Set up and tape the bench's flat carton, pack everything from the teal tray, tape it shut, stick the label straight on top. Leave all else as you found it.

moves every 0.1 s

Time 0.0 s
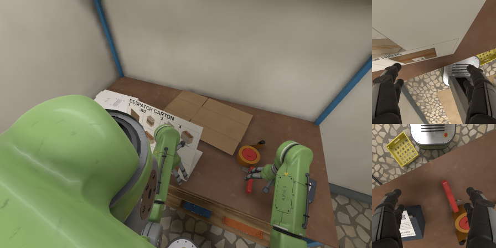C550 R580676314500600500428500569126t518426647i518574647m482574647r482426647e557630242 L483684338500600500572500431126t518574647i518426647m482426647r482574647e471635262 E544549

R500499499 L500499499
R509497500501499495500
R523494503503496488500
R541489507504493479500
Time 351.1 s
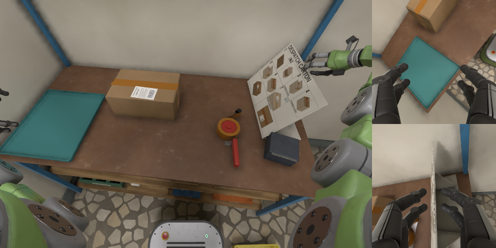C555 R634616406470569566591542497028t519478647i518522647m482522647r482478647e603572305 L351609337522586546548531418105t518560647i518440647m482440647r482561647e398586273 E500555

R489517498t500503500i500497500m500498500r500502500
R490517497t500503499i500495499m500496499r500504499
R491516498t500507498i500490497m500490497r500510497
R494510498t500500501i500501500m500500501r500500501
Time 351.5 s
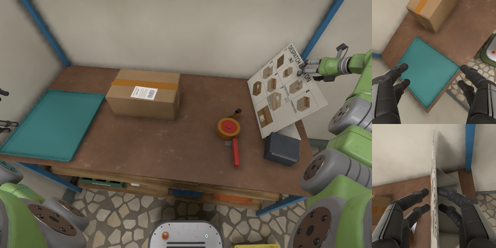C555 R630624406470569566591542497013t518485645i518514645m482514645r482486645e600580304 L351609337522586546548531418105t518560647i518440647m482440647r482561647e398586273 E500555

Rt500498501r500497501
Rm500505502
Rt500503500i500498501m500498500r500502500
Rt500505500i500496500m500494500r500505500
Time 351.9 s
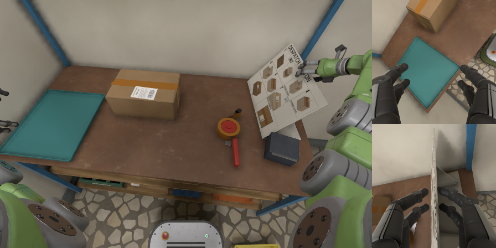C555 R630624406470569566591542497018t519483647i518517647m482517647r482483647e600581304 L351609337522586546548531418105t518560647i518440647m482440647r482561647e398586273 E500555

Rt500505500i500495500
Rt500505500i500495500m500495500r500505500
Rt500505500i500495500m500494500r500505500
Rt500505500i500495500m500494500r500505500
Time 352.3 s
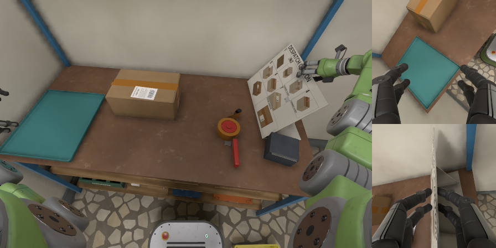C555 R630624406470569566591542497006t519490647i518512647m482510647r482489647e600581304 L351609337522586546548531418105t518560647i518440647m482440647r482561647e398586272 E500555

Rt500505500i500499500m500494500r500505500
Rt500505500m500494500r500505500
R498498499t500502500i500499500m500498500r500503500
R493495500500498500500t500506496i500488495m500489494r500510495
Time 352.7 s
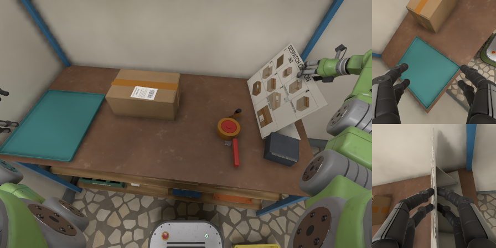C555 R629624406470569566591542498001t519494647i518511647m482508648r482492647e600581304 L351609337522586546548531418105t518560647i518440647m482440647r482561647e398586273 E500555

R488490501500496500500t500512493i500479490m500478488r500519490
R485486502501495500500t500516490i500474486m500472483r500525485
R485485502501495500500t500516491i500476487m500474484
R483484502500494500500i500478488r500523486
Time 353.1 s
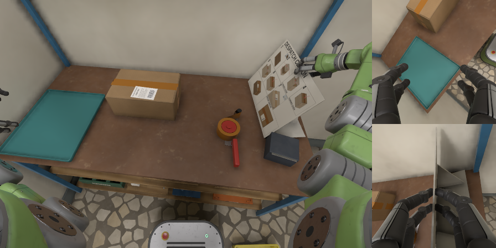C555 R624620407466568564591542504000t519495646i518508646m482507646r482494646e598579305 L351609337522586546548531418105t518560647i518440647m482440647r482561647e398586272 E500555

R483481503500493500500m500474485
R486475502500495501500
R492469500500497501500
R496464498
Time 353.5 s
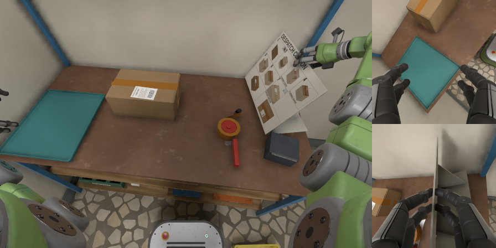C555 R619610408461568562590542510000t519495646i518508646m482507646r482493646e597573307 L351609337522586546548531418105t518560647i518440647m482440647r482561647e398586272 E500555

R499462497
R500461497
R500462497
R499468498
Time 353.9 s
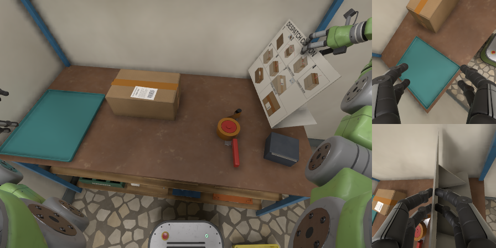C555 R619597408461568562590542510000t519494646i518508646m482506646r482493646e597563307 L351609337522586546548531418105t518560647i518440647m482440647r482561647e398586272 E500555

R499475498
R499485498
hold
hold
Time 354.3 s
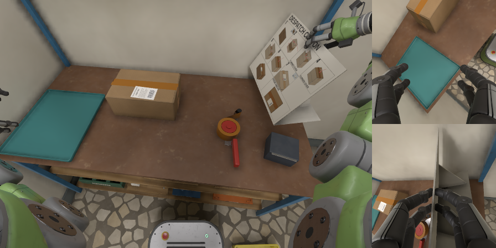C555 R619590408461569562590542510000t519494646i518508646m482507646r482493646e598558308 L351609337522586546548531418105t518560647i518440647m482440647r482561647e398586272 E500555

R489495494500498500500
R476491489500495500500
R462487484500492500500
R453484481500490501500
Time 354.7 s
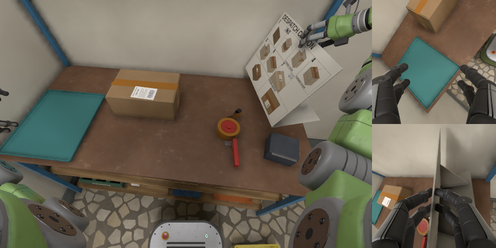C555 R608587404457569559589542516000t519494646i518508646m482507646r482493646e593560305 L351609337522586546548531418105t518560647i518440647m482440647r482561647e397586272 E500555

R448481480500489501500
R447482480500488501500
R448482480500488501500
R448483481499488501500
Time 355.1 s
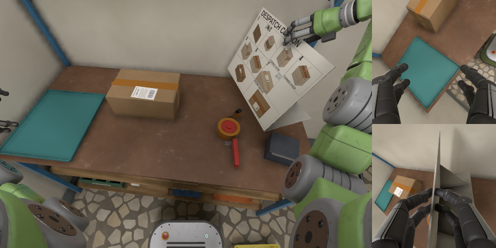C555 R587580396449568552586541530000t519494646i518508646m482506646r482493646e584563301 L351609337522586546548531418105t518560647i518440647m482440647r482561647e398586272 E500555

R448482481499488501500
R448482481499488501500
R448483481499488501500
R448485481500488501500
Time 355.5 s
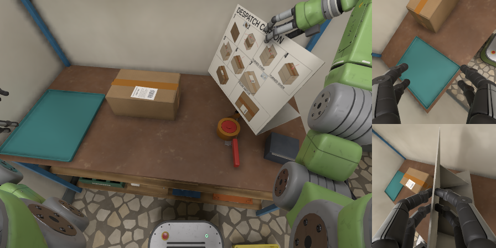C555 R565573389442569543580542542000t519494646i518508646m482506646r482493646e575563298 L351609337522586546548531418105t518560647i518440647m482440647r482561647e398586272 E500555

R447489481500488501500
R447492481499488501500
R446494481499487501500
R446496482499487501500
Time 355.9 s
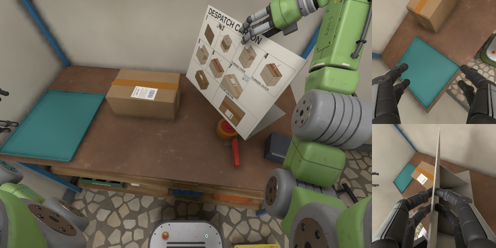C555 R543570382435568533572542555000t519494646i518508646m482506646r482493646e566564296 L351609337522586546548531418105t518560647i518440647m482440647r482561647e398586272 E500555

R446498482500488501500i500479489r500524485
R446499482500488501500
R446499481500488501500
R446499482499488500500
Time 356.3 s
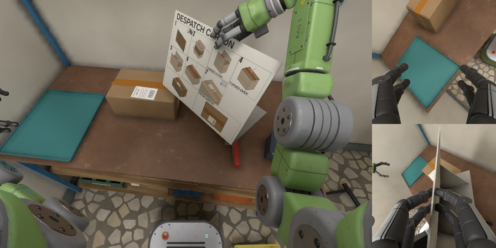C555 R521570375431568523563542566000t519494646i518508646m482507646r482493646e557566294 L351609337522586546548531418105t518560647i518440647m482440647r482561647e398586272 E500555

R447499482499488500500
R447499483500488501500
R447501483500488501500
R447502483500488501500
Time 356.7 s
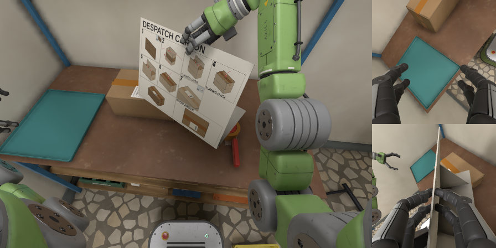C555 R498571368428569510551542575000t519494646i518508646m482507646r482493646e548566294 L351609337522586546548531418105t518560647i518440647m482440647r482561647e398586272 E500555

R447503483500489501500
R447504483500489501500
R448505483500489500500
R448507483500489500500
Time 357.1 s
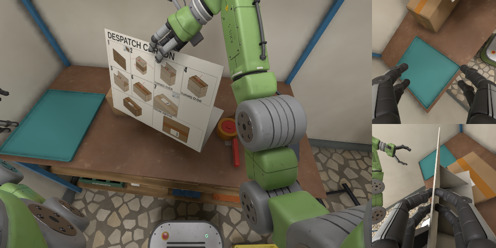C555 R476573361428569499538542582000t519494646i518508646m482507646r482493646e539566295 L351609337522586546548531418105t518560647i518440647m482440647r482561647e398586272 E500555

R448510484500489501500
R448511485500489501500
R449512485500489501500
R449513485500489501500
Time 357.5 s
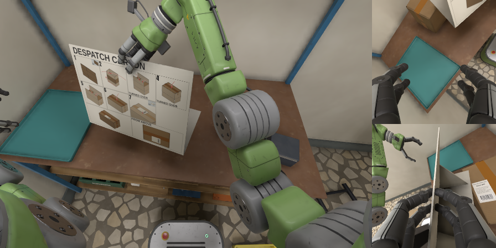C555 R454579355428569487524542587000t519494646i518508646m482506646r482493646e528567297 L351609337522586546548531418105t518560647i518440647m482440647r482561647e399586272 E500555

R450516485500489501500
R453518486500490500500
R464523489500493501500
R477528493501496501500
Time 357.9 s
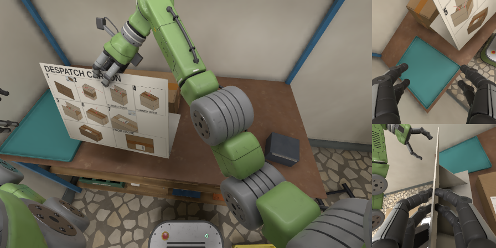C555 R438586350431569478513543589000t519494646i518508646m482506646r482493646e518567300 L351609337522586546548531418105t518560647i518440647m482440647r482561647e399586272 E500555

R491534496501498501500
R499536498
R502539499
R502539499
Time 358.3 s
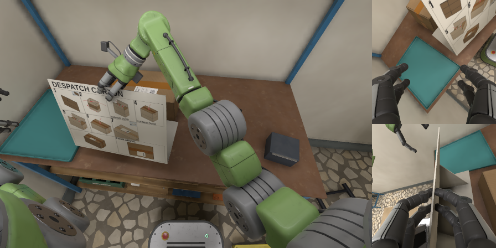C555 R434601350431568477511542590000t519494646i518508646m482507646r482493646e516576299 L352609337522586546548531418105t518560647i518440647m482440647r482561647e399586272 E500555

R501537498
R501534498
R502526499
R503519501500501500500
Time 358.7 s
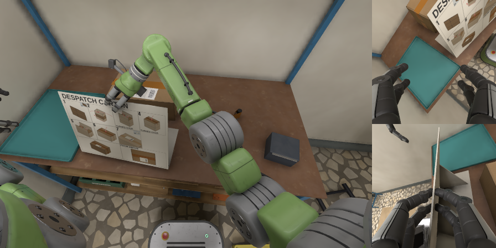C555 R435616350431568477511542590000t519494646i518508646m482506646r482493646e517585298 L351609337522586546548531418105t518560647i518440647m482440647r482561647e399586272 E500555

R506512507500504500500
R509510513500506500500
R511509515500507500500
R511509514500506500500
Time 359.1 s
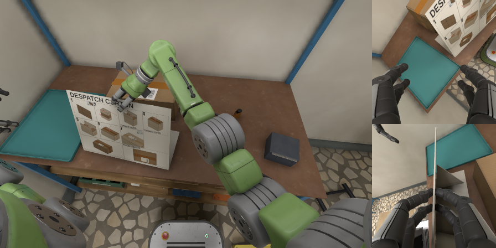C555 R437621355429568482517542589000t519495646i518508646m482507646r482494646e519587299 L351609337522586546548531418105t518560647i518440647m482440647r482561647e399586272 E500555

R510510513500506500500
R508509511500506500500t500512494i500484493m500481490r500519490
R505506507t500504498i500494498m500493497r500507497
Rt500499500i500500499m500501500r500499500
